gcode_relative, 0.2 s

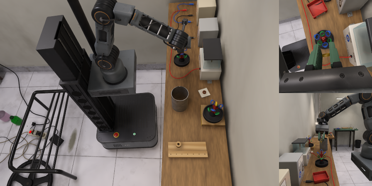R 470 26 181, 16 57 -81, 98 -17 8, 20. Base. Camera 376 -771 1028, -13 52 -84, 99 1 -15

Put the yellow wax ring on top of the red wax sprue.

G91 G1 X1.5 Y25.6 Z-18.4 A0.5 B2.2 C4.4 S19.1
